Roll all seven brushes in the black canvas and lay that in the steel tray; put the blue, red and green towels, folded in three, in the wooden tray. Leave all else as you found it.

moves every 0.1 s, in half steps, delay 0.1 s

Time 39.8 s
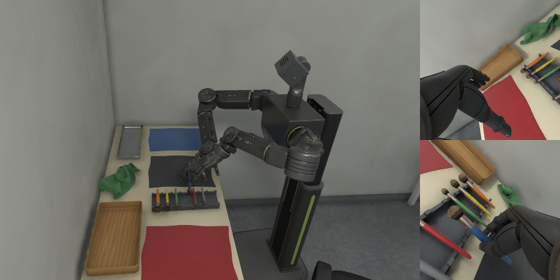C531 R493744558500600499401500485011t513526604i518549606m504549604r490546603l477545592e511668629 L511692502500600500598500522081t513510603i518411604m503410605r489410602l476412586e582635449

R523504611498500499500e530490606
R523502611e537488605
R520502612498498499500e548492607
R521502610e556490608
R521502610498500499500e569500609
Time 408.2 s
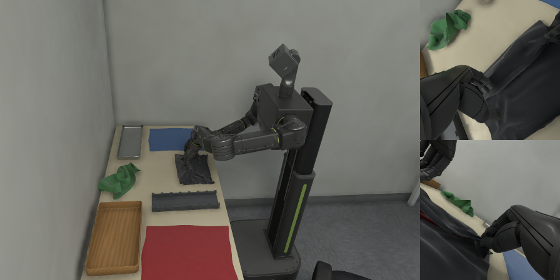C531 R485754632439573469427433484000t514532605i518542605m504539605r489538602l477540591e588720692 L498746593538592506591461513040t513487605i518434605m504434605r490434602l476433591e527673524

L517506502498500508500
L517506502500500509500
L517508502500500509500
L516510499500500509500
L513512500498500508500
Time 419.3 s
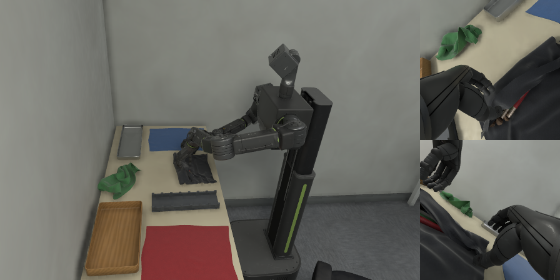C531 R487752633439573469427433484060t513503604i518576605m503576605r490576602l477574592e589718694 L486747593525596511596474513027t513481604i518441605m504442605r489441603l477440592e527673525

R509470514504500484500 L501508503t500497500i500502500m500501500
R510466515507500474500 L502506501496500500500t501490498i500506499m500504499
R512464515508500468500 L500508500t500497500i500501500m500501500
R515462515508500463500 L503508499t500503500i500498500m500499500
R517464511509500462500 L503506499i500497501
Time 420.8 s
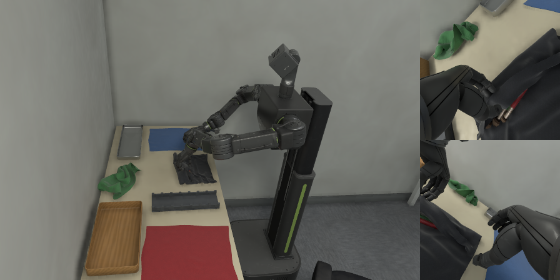C531 R491742638464590475411459481060t513503605i518575605m503576605r490576602l477575592e571692712 L487751594525596507596474514024t513479604i518443606m504442605r489442603l477440592e527676528

L503508499
hold
hold
hold
hold
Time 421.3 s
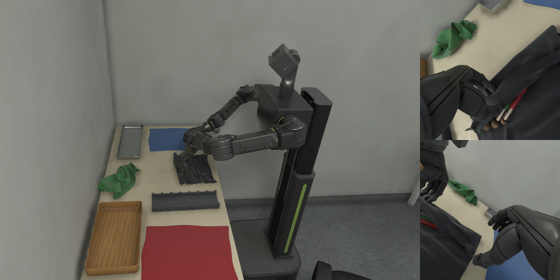C531 R491742638464590475411459481060t513503605i518575605m503576605r490576602l477575592e571692712 L487753594525597507596474514024t513479604i518443606m504442605r489442603l477440592e527677529

Li500502499r500502500l500501500
Lt500496500i500506499m500504500r500506500l500505500
Li500505500
Lm500504500r500506500l500506500
Lt500497500i500504500m500504500r500506500l501506500
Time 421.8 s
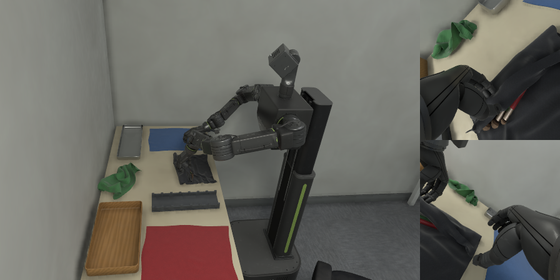C531 R491742638464590475411459481060t513503605i518575605m503576605r490576602l477575592e571692712 L487753594525597507596474514018t513477604i518447605m504445605r489446603l476444592e527677529

Lt500497500i500505500m500504500r500506500l501506500
Lt500497500i500505500m500505500r500506499l500506500
Lt500497500i500505500m500505500r500506499l500505500
Lt500496500i500505500m500505500r500506500l500505500
Li500505500m500505500r500505500l500506500
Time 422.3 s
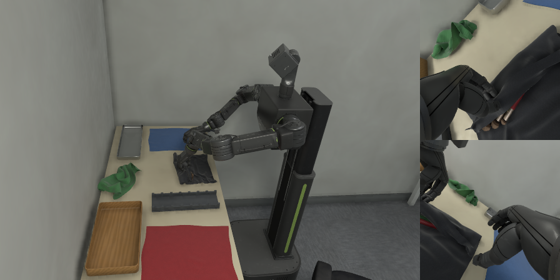C531 R491742638464590475411459481060t513503605i518575605m503576605r490576602l477575592e571692712 L487753594525597507596474514008t513473604i518453605m504452605r489455602l477453592e527677529

Lt500496500i500506499m500505500r500505500l500506500
Lt499496500i500506498m500505500
Lt499495500m500505500
Lt500494500m500505500
Lt500493499i499503499
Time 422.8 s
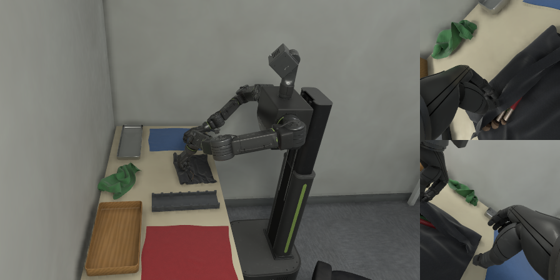C531 R491742638464590475411459481060t513503605i518575605m503576605r490576602l477575592e571692712 L487753594525597507596474514000t512470605i518459605m504459606r489462602l477460592e527677529

Lt501494499i499501500m500502499
Lt501487495i499505498m500505497
Lt502480492i499509496m501507496
Lt503478491i498511495m501508496
hold
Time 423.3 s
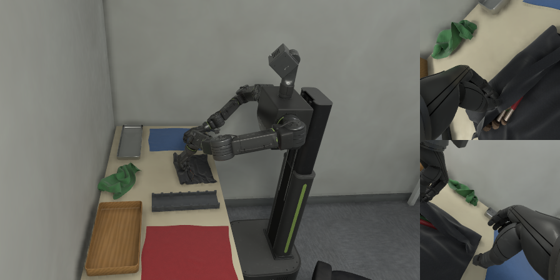C531 R491742638464590475411459481060t513503605i518575605m503576605r490576602l477575592e571692712 L487753594525597507596474514000t512468605i518458605m503460606r489462602l477460592e527677529

hold
hold
hold
hold
L505496498500500504500
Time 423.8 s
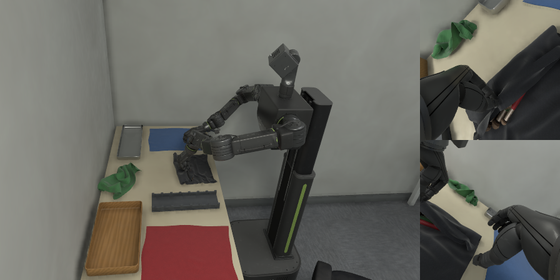C531 R491742638464590475411459481060t513503605i518575605m503576605r490576602l477575592e571692712 L487753594525597507596474514000t511468605i514457605m503460606r489462602l477460592e527677529

L511492501501500507500
L513490500500500509500e498486495
L515490501499500511500
L516490499499500511500
R503498499 L515488501499500511500
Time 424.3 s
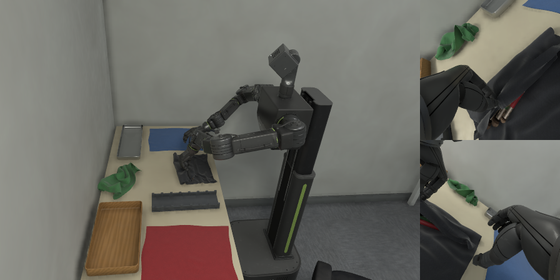C531 R491742638464590475411459481060t513503605i518575605m503576605r490576602l477575592e571692712 L488752594520598507597479514000t511468605i514457605m503460606r489462602l477460592e527675528

L515490501499500511500
L515490501499500511500
L515492501499500511500
L513492500499500511500
L513496500499500511500
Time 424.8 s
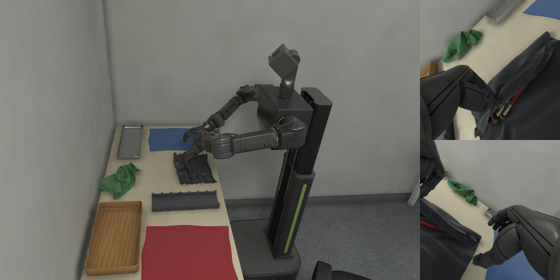C531 R491742638464590475411459481060t513503605i518575605m503576605r490576602l477575592e571692712 L491750595512599506598487514000t511468605i514457605m503460606r489462602l477460592e527674527

L513500500499500511500
L516502499499500511500
L515502501499500511500
L515504501499500511500
L515504501501500512500
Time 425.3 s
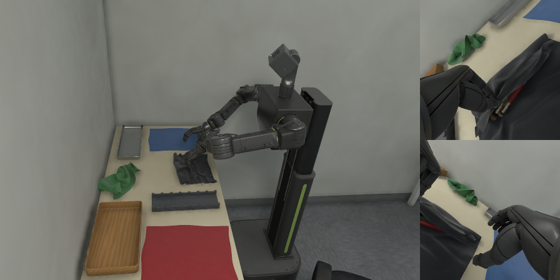C531 R491742638464590475411459481060t513503605i518575605m503576605r490576602l477575592e571692712 L493750595504600505599496514000t511468605i514457605m503460606r489462602l477460592e527675527

L515504501501500512500
L513502500501500512500
L513502500499500511500
L513502500500500509500
L509502500499500506500
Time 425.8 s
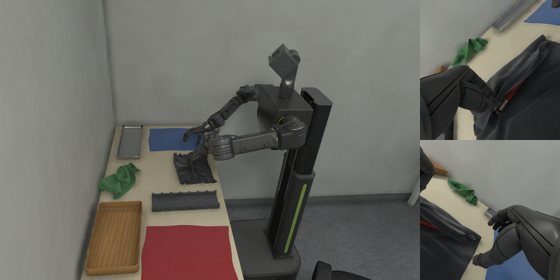C531 R491742638464590475411459481060t513503605i518575605m503576605r490576602l477575592e571692712 L496751596495600505599504514000t511468605i514457605m503460606r489462602l477460592e527676528

hold
hold
hold
R496502495500500496500t500504500i500494500m500496500r500497500l500497500
R489504490502502488500t500509500i500489500m500490500r500491500l500492500
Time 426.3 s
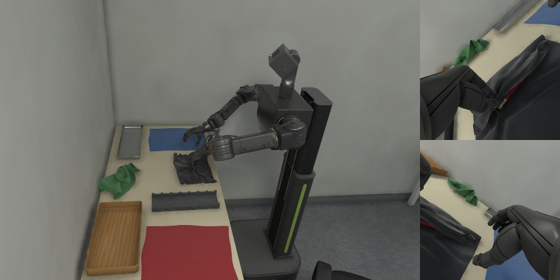C531 R491742638464590475411460481060t513503605i518575605m503576605r490576602l477575592e571692712 L496751596493600504599507514000t511468605i514457605m503460606r489462602l477460592e527677528

R479508484505504478500t500512500i500487500m500488500r500488500l499490500
R472512481509504471500t500511500i500488500m500488500r500488500l499493499
R466516478509506466500t500510500i500495500m500495500r500495500l499494499
R466516475510506464500t500503500i500496500m500495500r500494500l500497500
R466516475510506464500t500503500m500496500l500497500
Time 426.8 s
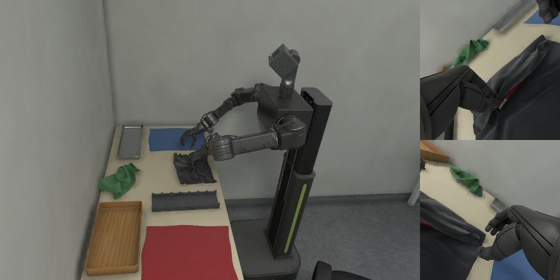C531 R486745635482596480404478483030t513518605i518560605m503561605r490562602l477562592e563695708 L496751596493600504599507514000t511468605i514457605m503460606r489462602l477460592e527677528

R467516473510504464500t500502499i500499500m500499500
R468522474507504465500t500510498i500496499m500498499
R472526476508504468500t500502500i499500500m500499500
R480536483506502476500t500507499i500497500m500497500e456514459
R487540486505502482500t500497501i500501501m500500501
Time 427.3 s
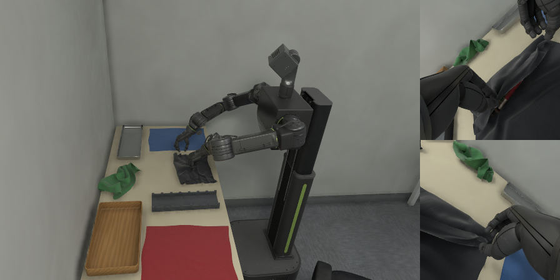C531 R479751630508599487401506486021t513524604i517557605m503558605r490558602l477560592e550701698 L496751596493600504599507514000t511468605i514457605m503460606r489462602l477460592e527677528

R494542490502500488500
R497536492502500492500m500501500
R498524495
hold
Ri500501500
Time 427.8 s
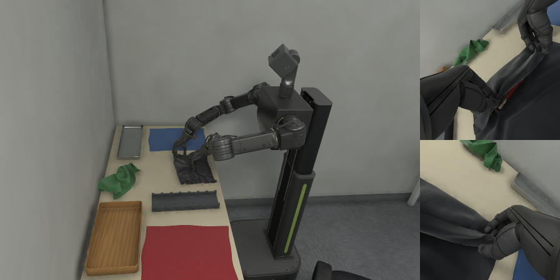C531 R478759628516598489402514486023t513522605i518557605m503558605r490558602l477560592e545704692 L497751596493600504599507514000t511468605i514457605m503460606r489462602l477460592e527677528

hold
hold
Rt500505500i500495500m500495500r500494500l500495500
hold
Rt500505500i500495500m500495500r500494500l500495500
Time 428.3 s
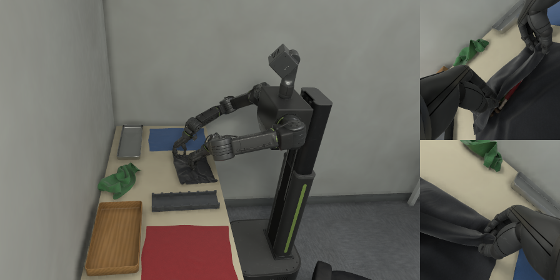C531 R477759628515598489402514486019t513523605i518555606m503555605r490555603l477557592e545704692 L496751596493600504599507514000t511468605i514457605m503460606r489462602l477460592e527677528

Rt500505500i500494500m500495500r500494500l500494500
Rt500505500i500495500m500495500r500494500l500494500
Rt500505500i500494500m500495500r500494500l500494500
Rt500505500i500494500m500495500r500494499l500494500
Rt500505500i500494500m500495500r500494499l500494500
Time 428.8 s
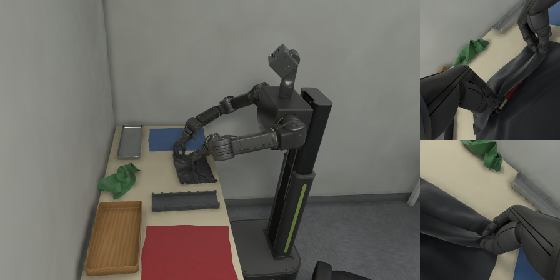C531 R478759628515598489402514486004t513531605i518547606m503548605r490546603l477548592e545704692 L496751596493600504599507514000t511468605i514457605m503460606r489462602l477460592e527677528

Rt500505500i500493499m500494500r500494500l500494500
Rt499506500i500493498m500494500r500495500l500494500
Rt500508499m500494500
Rt500509497i499495498m501497498
Rt501519494i498489496m501494497
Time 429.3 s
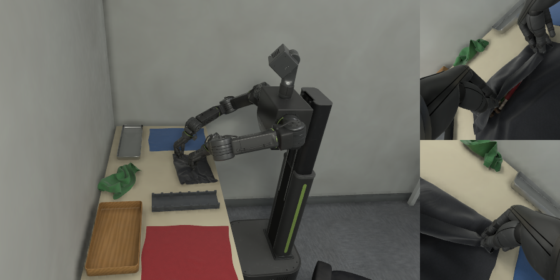C531 R477759628515598489402514486000t512532606i518543606m503541607r489538602l476540592e545704692 L496751596493600504599507514000t511468605i514457605m503460606r489462602l477460592e527677528

Rt503527490i498485494m501492496
Rt503530488i498485493m501491496
hold
hold
hold
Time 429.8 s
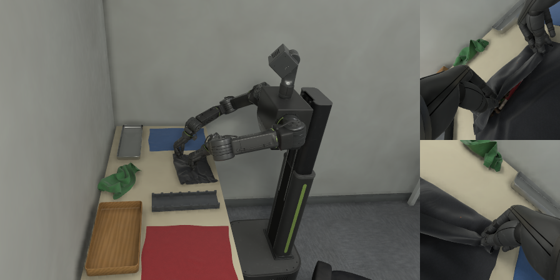C531 R477759628515598489402514486000t513534606i519544606m504542607r489538602l477540592e545704692 L496751596493600504599507514000t511468605i514457605m503460606r489462602l477460592e527677528

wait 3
R509494500498500504500 L504500497501500503500
R513488500499500506500 L505502498500500504500
R519484503499500511500 L505502498499500506500
R519482503499500511500 L505502498499500506500
R520484504499500511500 L505504498499500506500e499500506
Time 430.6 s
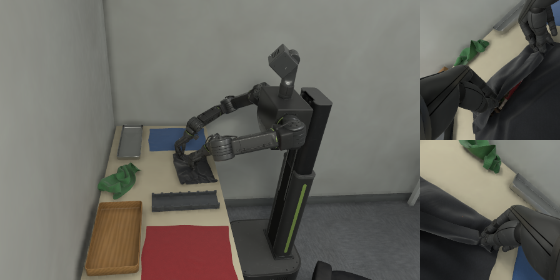C531 R479758629512599488402510486000t513534606i519544606m505542607r489538602l477540592e547703694 L497752596491599504599509514000t511468605i514457605m503460606r489462602l477460592e527678528

R519484503498500512500 L505504498500500504500
R519484503498500512500 L505504498500500504500
R520486501499500511500 L504502497499500506500
R520492501499500511500 L504504497
R520496501499500511500 L504504497500500504500
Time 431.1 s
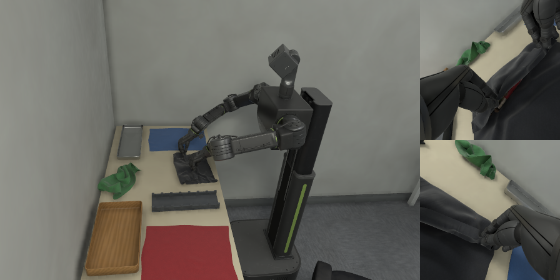C531 R483754630503599487401501486000t513534606i519544606m505542607r489538602l477540592e552702698 L497753596486599504598513514000t511468605i514457605m503460606r489462602l477460592e527678529

R517500502498500512500 L504504497500500504500
R517502502499500511500 L505504498500500504500
R517504502499500511500 L505504498500500504500
R517504502499500511500 L503504499500500504500
R517504502498500512500 L503504499500500504500
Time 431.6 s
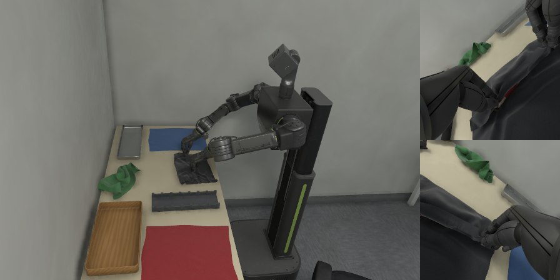C531 R486755630495599486401493486000t513534606i519543606m505542607r489538602l477540592e556702701 L498754595483599503598516514000t511468605i514457605m503460606r489462602l477460592e528679530

R517504502498500512500 L504504497500500504500
R517504502498500512500 L505506498500500504500
R517504502499500511500 Le499498506
R517504502499500511500 L503506499500500504500
R515502501499500511500 L503504499e496490512
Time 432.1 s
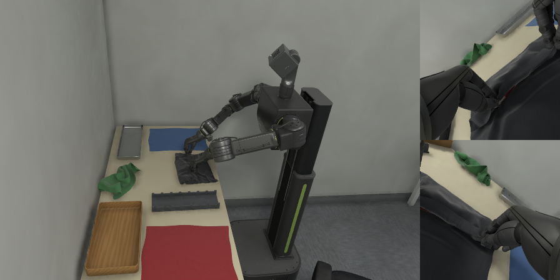C531 R489756631486598484402484486000t513534606i519543606m505542607r489538602l477540592e561703703 L498755595480598503597519514000t511468605i514457605m503460606r489462602l477460592e528681531

hold
hold
hold
hold
R507500499t502523491i497488495m499494496r499503501l499503500 L507498499t503483493i502509496m501504497r500497501l499497501
R511500501t500502498i499505500m498510499r498515503l496514502 L512500499t502500499i503495501m500488501r499486502l496487503e497490505
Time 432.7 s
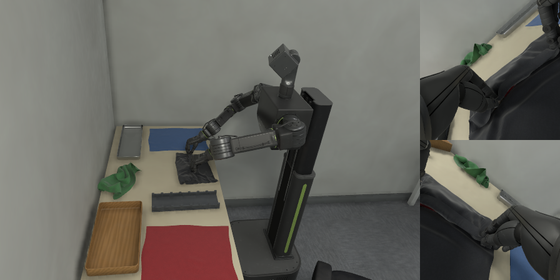C531 R490756632482597484403479486000t513534606i519543606m505542607r489538602l477540592e563703703 L498756595479598503597520514000t511468605i514457605m503460606r489462602l477460592e527679532

R515500501501500498500t500478500i500521501m499529501r499531501l498528502 L516500499499500497500t501521500i502479501m500469501r499469501l499470501e496486512
R517500502t501471499i499526500m500531500r500529500l501530499 L516500499t501529500i501470500m501469499r499472500l502473499e495484513
R518500500t500471499i499526499m501520499r501521498l504518498 L515500501m501480498r501482499l503480497e496488512
R516500499501500498500t500485498i499514498m501509497r502510498l502510497 L515500501501500498500i501486499m501491498r501490498l502492498e496488512
R514500498499500497500r501505499l501507498 L515500501r501494499l501493498e497488510
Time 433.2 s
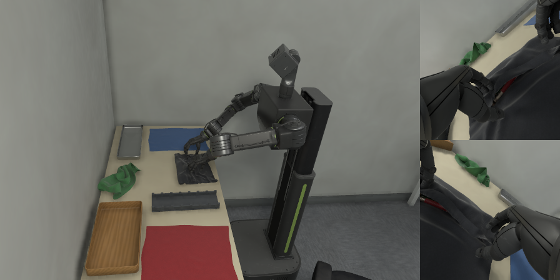C531 R493757632482597484403480486048t513510605i518569607m503572607r488570603l476569593e565702704 L501756596480598503597519514049t513492605i517430606m503429606r488431603l476432594e527677534

R515500501 L516500499501500498500l500494498e497488510
R517498502499500497500 L516500499e497488510
R518498500502500496500 L516500499499500497500e497488510
R518498500 L518498500499500497500e497488510
R520498501502500496500 L520496501500500496500e498490508
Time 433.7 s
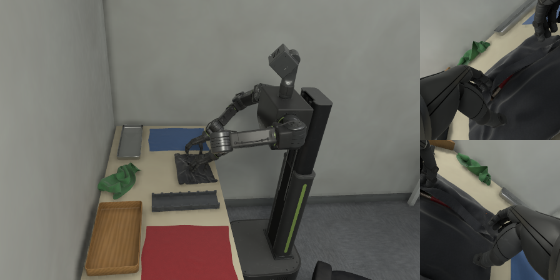C531 R496757633484597484403482486058t513504604i517575605m504575605r489575602l477576591e566701705 L504756596481598503597518514058t513496605i518426606m504425605r489426602l477427592e526675536

R521494502 L521494500e497486505
R522492500500500496500 L520492497500500496500e497484505
R524488501500500496500 L521490495500500496500e497482505
R523484503501500494500 L521486495501500494500e497480501
R520478504 L520480492e497478496
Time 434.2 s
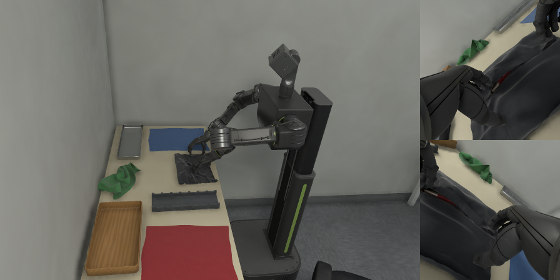C531 R501756633487598484402485486058t513504604i517575605m504575605r489575602l477576591e567699707 L508755596484599503598515514058t513496605i518426606m504425605r489426602l477427592e526671538

R518474505500500496500 L517476489503500495500e497472492
R517472507500500496500 L515474488
R515472506500500496500 L513476489500500496500
R510482503502500496500 L510482494
hold
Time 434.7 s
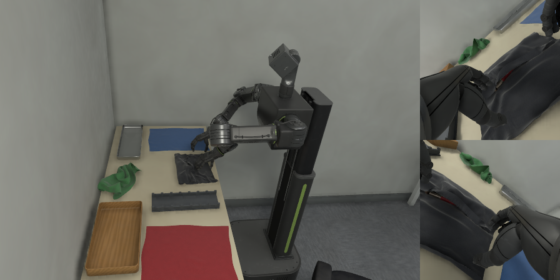C531 R505751635491598485402488486058t513504604i517575605m504575605r489575602l477576591e567694710 L512750594488599504598511514058t513496605i518426606m504425605r489426602l477427592e525666536

R503498499
R503498499
hold
Rt500505500i500496500m500497500r500498500l500497500 L504500497t500497500i500501500m500503500r500502500l500501500
R509504500501500498500t500510500i500491500m500492500r500492500l500492500 L512504490501500498500t500491500i500507500m500508500r500508500l500506500e500496500
R516510504t500513500i500487500m500488500r500488500l500488500 L523510483t500488500i500511500m500512500r500511500l499509499e500496500
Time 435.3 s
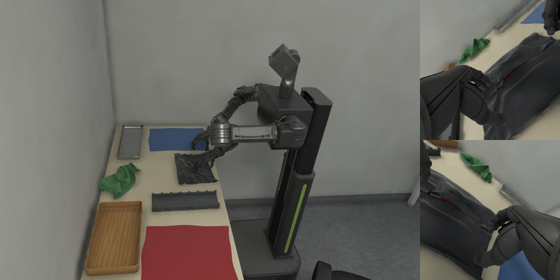C531 R505750635492599485402489486054t513507604i517573605m504573605r489574602l477574592e567693710 L512750594489599504598511514056t513495605i518426606m504427605r489427602l478429593e525665536

R524516506500500496500t500505500i500493500m500489500r500489500l500495500 L534516475500500496500t500489500i500511500m500511500r500511500e500500496
R529520506500500496500t500503500i500495500m500495500r500495500l500495500 L542520472501500494500t500496500i500505500m500505500r500505500e500502496
R529522506501500494500t500503500i500497500m500497500r500497500 L543524470501500494500t500497500i500504500m500503500r500503500l500498499e500504496
R527524505 L540526471501500494500i500503499l500501500e500506496
R520526504500500496500t500504500i500498500 L532528478t500492499i499506499m500503499l500501500e501514498
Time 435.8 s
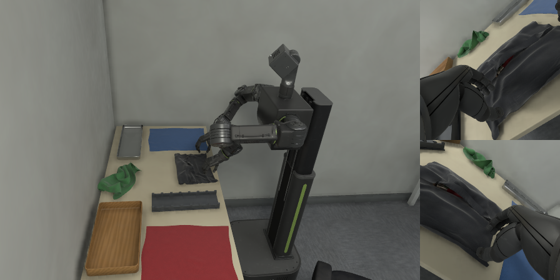C531 R510754636495599486401493486032t513516604i517561605m504561605r489562602l477563592e569693711 L520754589492600505599507514033t513484605i518438606m504439606r489438603l477436592e525665535

R515528501t500501500i500499500 L522528484t500498500i500501500m500501500e501518498
R509526500t500505499i500497500m500499500 L512526490i500499500m500499500e502518505
R504524500t500499500i500501500m500500501 L505524494t500503500e501518498
R503522499i500501500 L502522496e502520496
R501520498 L502518496e503522490
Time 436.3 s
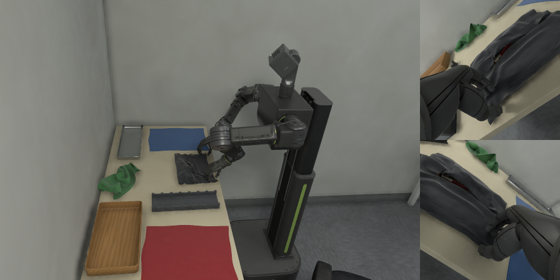C531 R512760637497599485401495486028t513520604i517560605m504561605r489561602l477563592e571694711 L523760586494600505599505514029t513482604i518440605m504439605r489439603l477437592e525669535

L503512499e503518495
Rm500500499 Le502510496
hold
Lt499501501
hold
Rt500501500i500498500m500498500r500496500l500497500 Lt500499501i500502501m500503500r500504500l500503500
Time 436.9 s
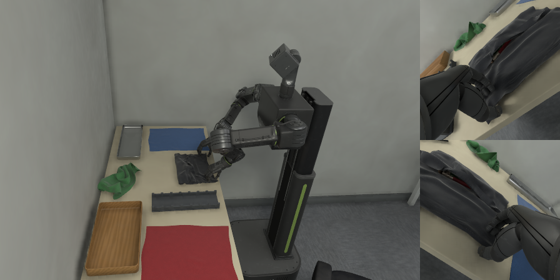C531 R513761637497599485401495486029t513518604i517560605m504561605r489561602l477563592e571695710 L523761586494600505599505514029t513481604i518440605m504439605r489439603l477437592e526672534

Rt500504500i500496500m500496500r500494500l500495500 Lt500496500i500504500m500505500r500506500l500506500
Ri500496500r500494500l500495500 Lt500495500i500505500m500505500r500506500
Ri500495500m500496500r500494500l500495500 L499506497t500495500i500506500m500505500r500506500l500505500
Ri500495500m500496500r500494500l500495500 Lt500495500i500505500m500505500r500506500l500505500
Rt500504500i500495500m500496500r500494500l500495500 Lt500494500i500505500m500505500r500506500l500505500
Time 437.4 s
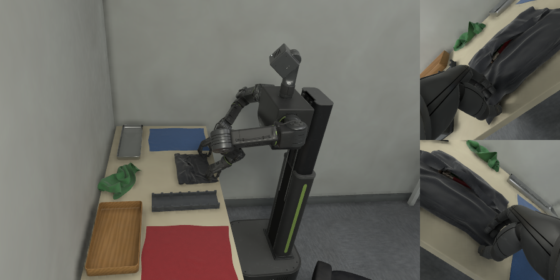C531 R513761637497599485401495486023t512520604i517555605m504556605r489553603l477556592e571695710 L524761586494600505599505514022t512480605i518446606m504445605r489447603l476444592e526672534

Ri500495500m500496500r500494500l500495500 Lt500493500i500506500m500505500r500506500l500505500
Rt500505500i500495500m500496500r500494500l500495500 Lt500492499i500505500m500505500r500506499l501505500
Rt500505500i500495500m500496500r500494499l500495500 Lt500490499i500506500m500505500r500506499l501505500
Rt500505500i500495500m500496500r500494499l500495500 Li500506500m500505500r500506500l500505500
Rt500505500i500495500m500496500r500494500l500495500 Lt500492499i500506499m500505499r500505500l500505500
